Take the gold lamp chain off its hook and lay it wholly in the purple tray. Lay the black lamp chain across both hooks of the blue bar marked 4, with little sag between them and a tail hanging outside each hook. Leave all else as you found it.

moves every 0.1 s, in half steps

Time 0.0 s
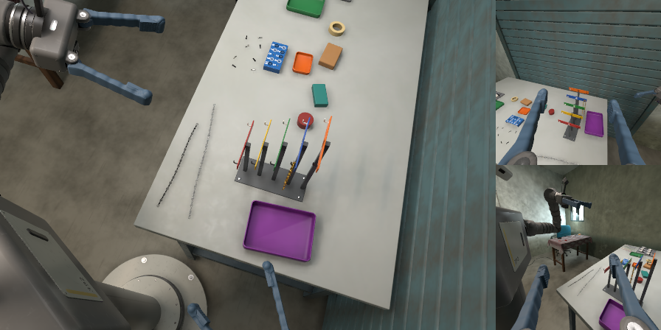C566 R497653263454507589587484546124e490717175 L467615346596529497493511401124e367654395

hold
R510510507496500499500
R522524518488500496500
R541542536479502495500
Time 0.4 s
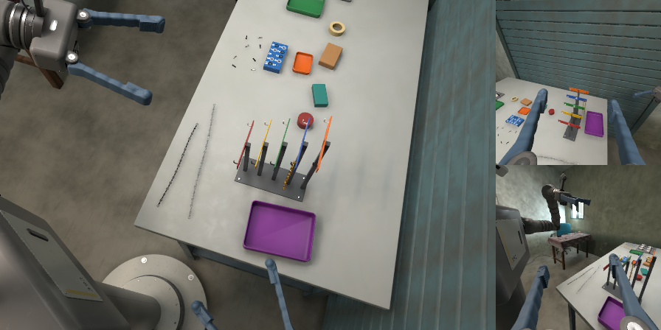C566 R500656265454511588587485547124e491716174 L467615346596529497493511401124e367654395

R556560552471504492460
R566572566465508490460
R569580576462512488460
R566580583462518488460
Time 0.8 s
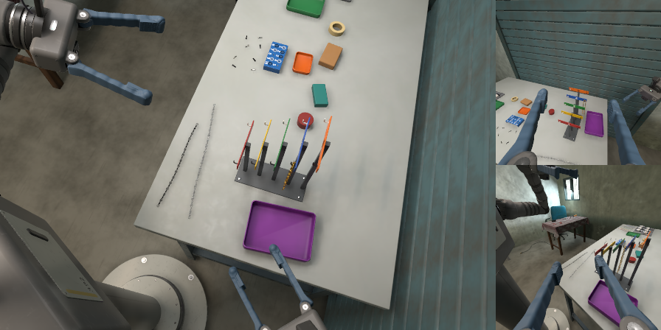C566 R510668276459530586588489546062e502707170 L467615346596529497493511401124e367654395

R564580589464524489460e570448508
R557574592465530490500e567456523
R553568594468534490500e566462535
R548560595471536492500e569464549
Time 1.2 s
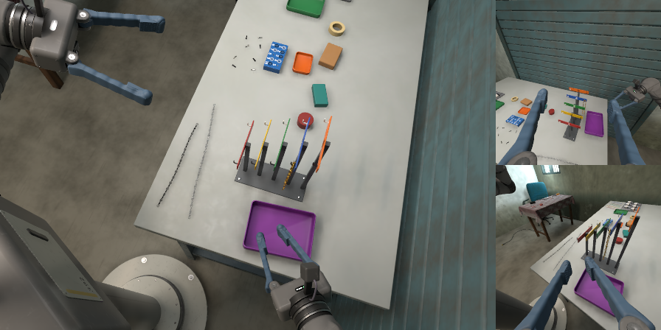C566 R520680292474549583594493534029e514699173 L467615346596529497493511401124e367654395

R544552597473538493500e568470563
R543544599475538497500e567476582
R544538600475540497500e566480601
R542530593478536499500e559484608
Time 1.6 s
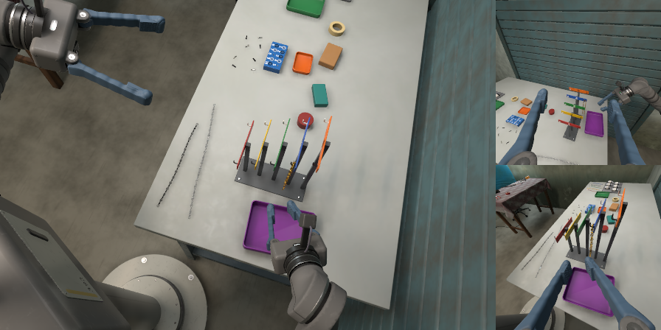C566 R527688309492562578599495514029e526694186 L467615346596529497493511401124e367653395

R540520585480532501500e548486605
R533512568486526502500
R525506547489518502500
R515502528
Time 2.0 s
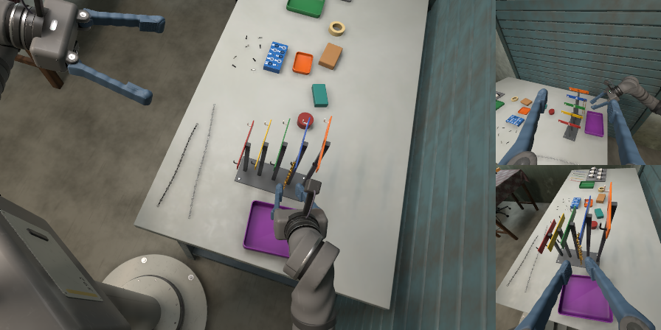C566 R533691320502569572600497501029e533692202 L467615346596529497493511401124e367654395

R507500515497506500500
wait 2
R500500500500500500500
hold
R500502503
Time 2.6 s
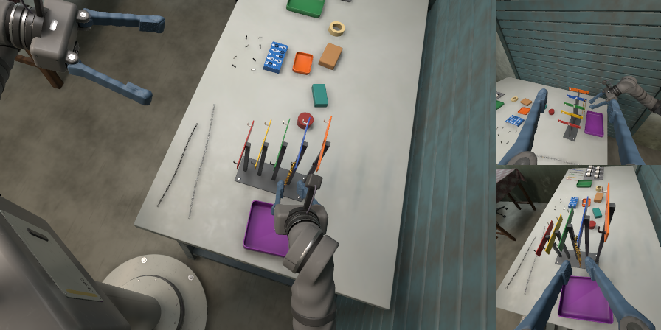C566 R533691321503570572600497499029e533691204 L467615346596529497493511401124e367654395

R500508514
R499514529
R499520539
R501520540
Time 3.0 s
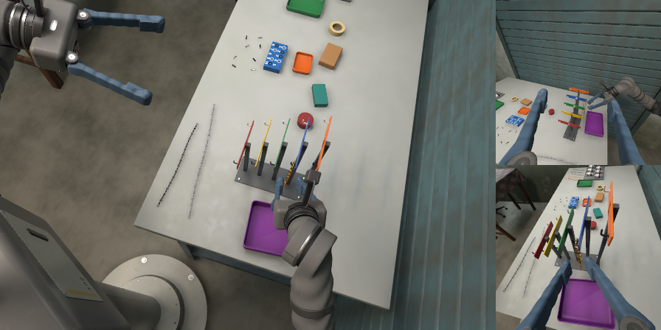C566 R533693324503570572600497499029e533692207 L467615346596529497493511401124e367654395

R501516530
R501510520
R500506510
hold
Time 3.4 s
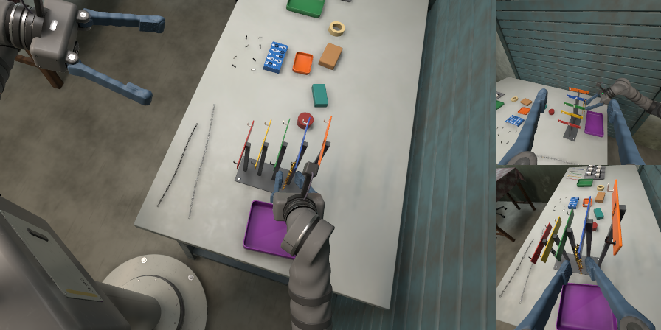C566 R533695329503570572600497499029e533694211 L467615346596529497493511401124e367654395

hold
R500500500500500500471
hold
hold
hold
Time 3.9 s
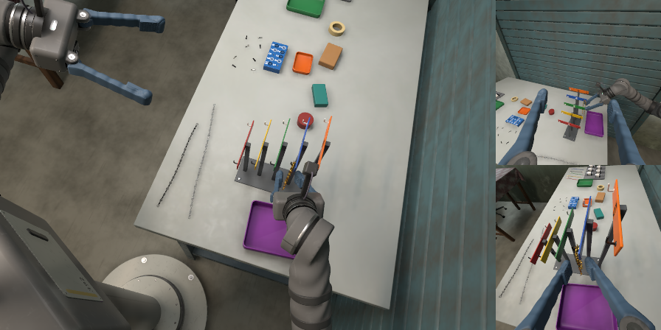C566 R533695329503570572600497499022e533694211 L467615346596529497493511401124e367654395

hold
hold
hold
hold
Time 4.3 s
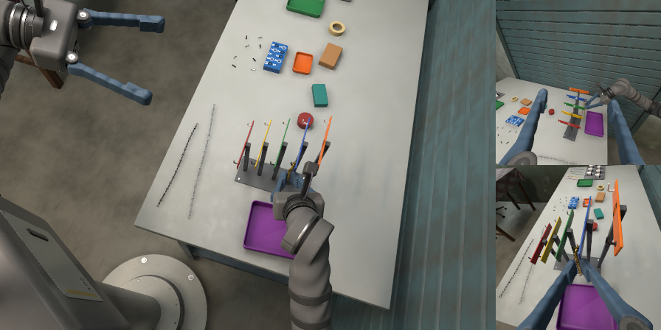C566 R533695329503570572600497499007e533694211 L467615346596529497493511401124e367654395

hold
hold
hold
hold
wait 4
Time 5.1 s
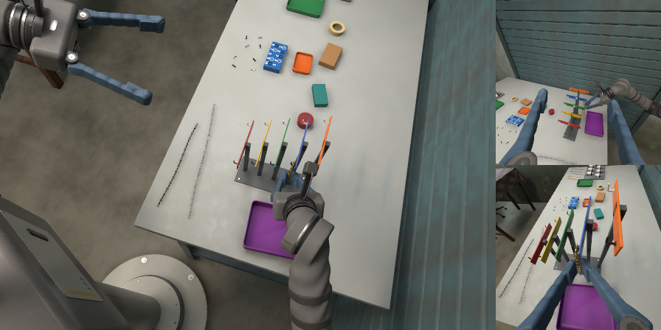C566 R533695329503570572600497499007e533694211 L467615346596529497493511401124e367654395

hold
hold
hold
hold
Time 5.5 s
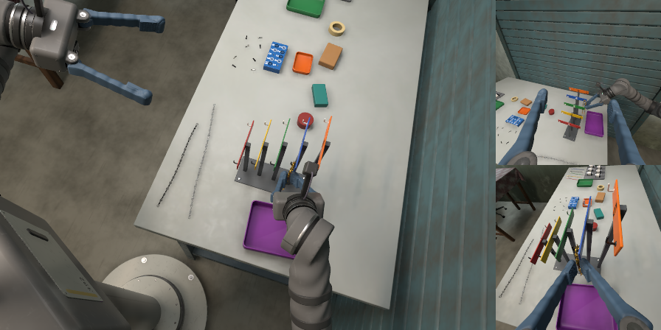C566 R533695329503570572600497499007e533694211 L467615346596529497493511401124e367654395

hold
hold
hold
hold
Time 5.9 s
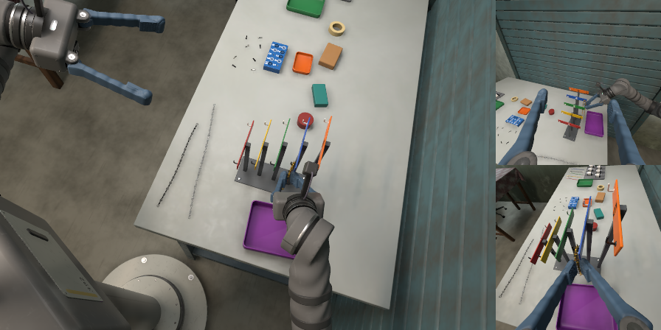C566 R533695329503570572600497499007e533694211 L467615346596529497493511401124e367654395

hold
hold
hold
hold
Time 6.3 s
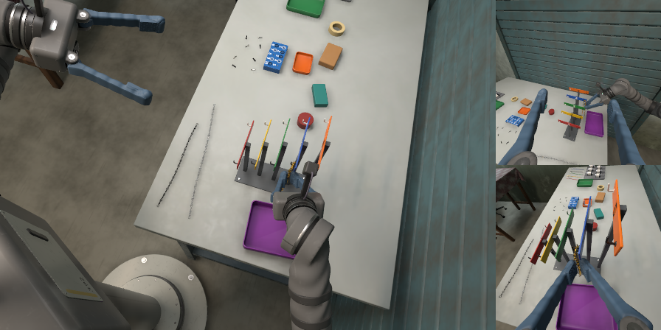C566 R533695329503570572600497499007e533694211 L467615346596529497493511401124e367654395

hold
hold
hold
hold
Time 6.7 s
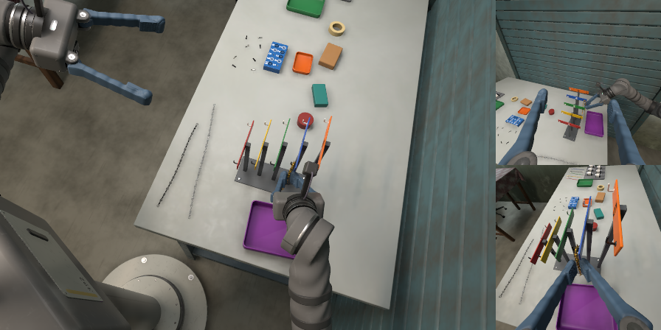C566 R533695329503570572600497499007e533694211 L467615346596529497493511401124e367654395

hold
hold
hold
R496486485
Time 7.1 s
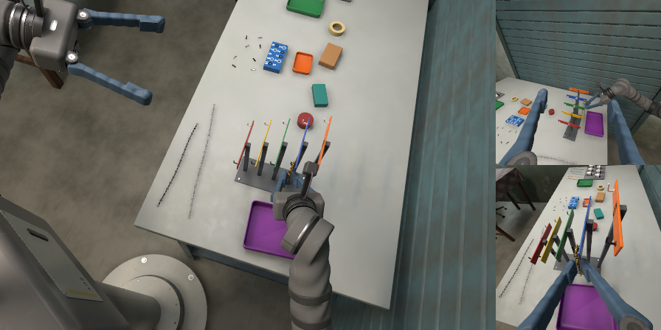C566 R533695329503570572600497499007e533694211 L467615346596529497493511401124e367654395

R491468471
R490432466
R490404473
R493378485502500501500e538436529
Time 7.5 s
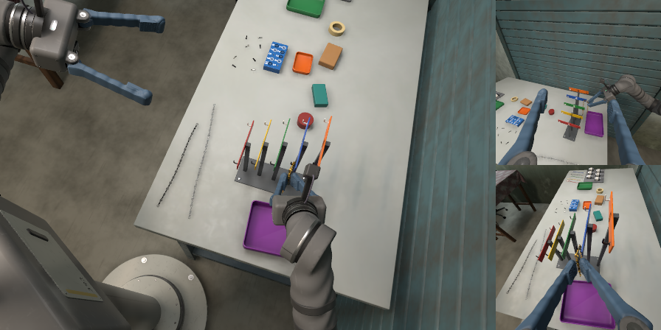C566 R532686324503569572600497499007e536689209 L467615346596529496493511401124e367654395

R495370494500502503500e539428545
R498366499e537422551
R497368500e536414550
R497374500e531414546
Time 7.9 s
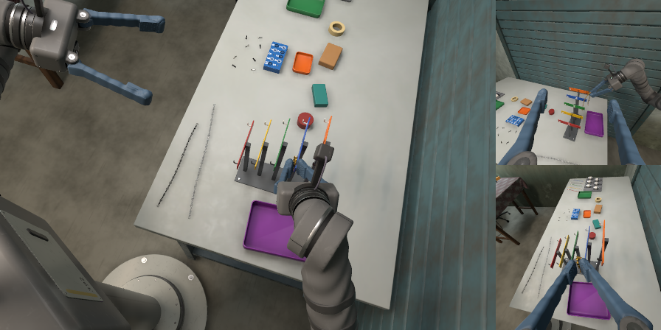C566 R531663323503569572600498498007e542675217 L467615346596529497493511401124e367654395

R497382498502500501500
R497402490
R498426479503498502500
R501464461505496503500
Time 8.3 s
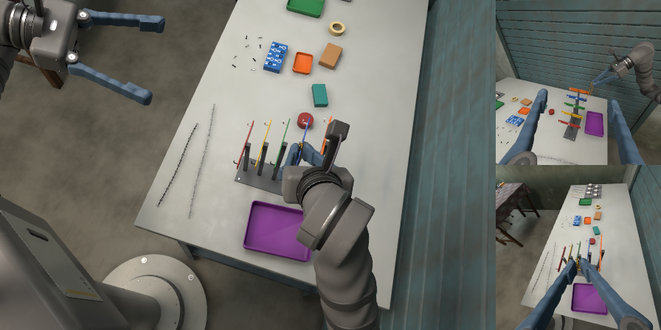C566 R531646322503569572600499498007e546663222 L467615347596529497493511401124e367654395

R505504447505494503500
R511550439505490503500e483562424
R517586438504488505500e469582409
R522610445502488504500e459590405
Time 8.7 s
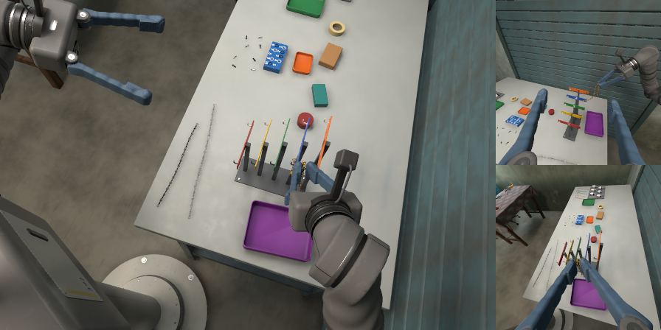C566 R532651313498566575600501503007e544671210 L467615347596529496493511401124e367654395

R524622453499490502500e453584408
R524626463498492499500e450574418
R522628472497494498500e449566427
R524622480497496498500e452556439
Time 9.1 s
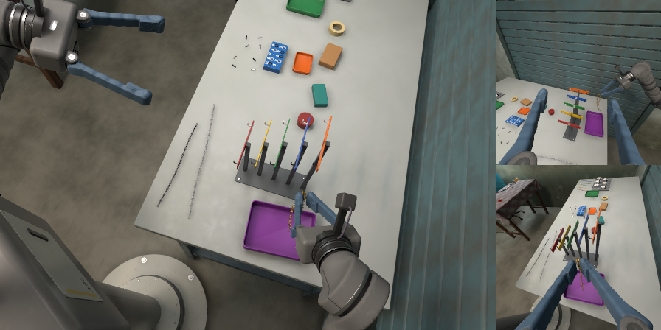C566 R536672306493566575600501508007e535685196 L467615346596529496493511401124e367654395

R520614485495498497500e456548452
R517598490
R512582494498498496500
R507560497
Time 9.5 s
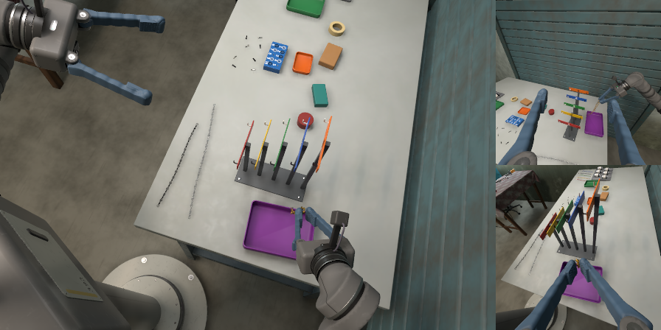C566 R539689304493568573600500510007e528692189 L467615346596529496493511401124e367654395

R504540498500500497500
R503522500
hold
hold
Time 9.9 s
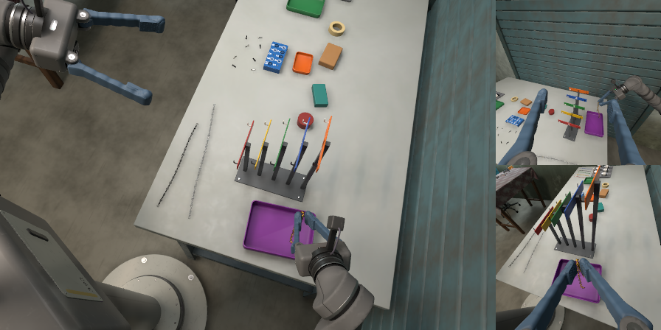C566 R540695303494568573600499510007e526694187 L467615346596529497493511401124e367654395

hold
hold
hold
hold
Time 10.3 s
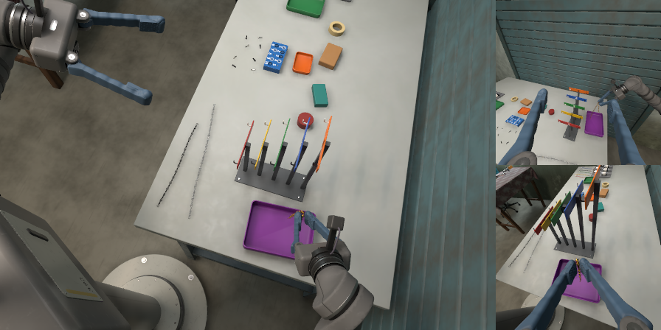C566 R540695303494568573600499510007e526694187 L467615346596529497493511401124e367654395

hold
hold
hold
hold
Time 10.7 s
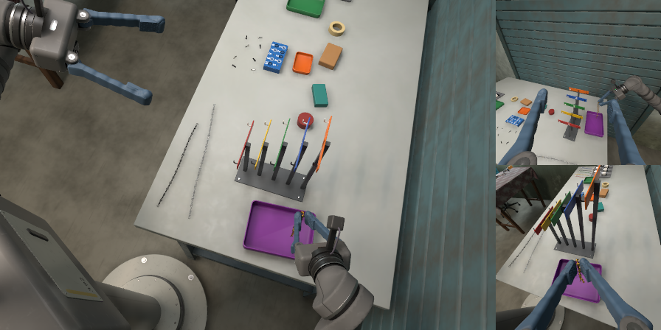C566 R540695303494568573600499510007e526694187 L467615346596529497493511401124e367654395

hold
hold
hold
hold
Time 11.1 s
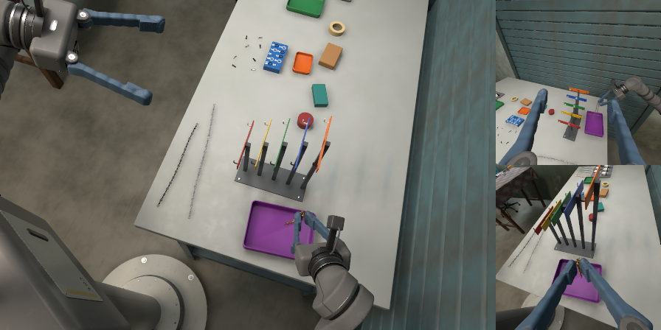C566 R540695303494568573600499510007e526694187 L467615346596529497493511401124e367654395

hold
hold
hold
hold
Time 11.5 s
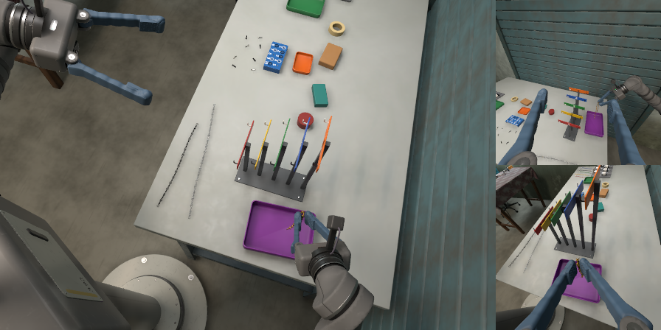C566 R540695303494568573600499510007e526694187 L467615346596529497493511401124e367654395

hold
hold
hold
hold
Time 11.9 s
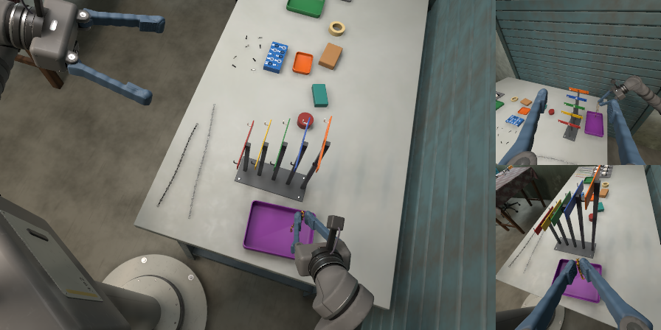C566 R540695303494568573600499510007e526694187 L467615346596529497493511401124e367654395

hold
hold
hold
hold
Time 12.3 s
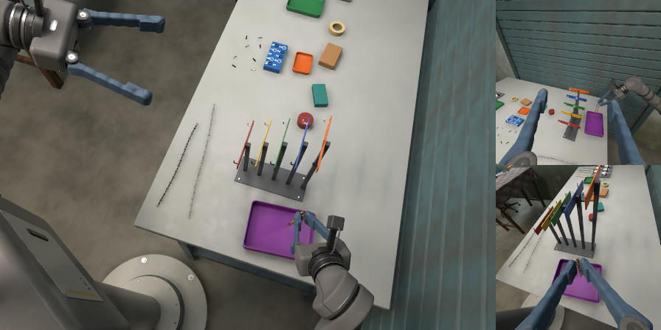C566 R540695303494568573600499510007e526694187 L467615346596529497493511401124e367654395

hold
hold
R497522500
R496546502
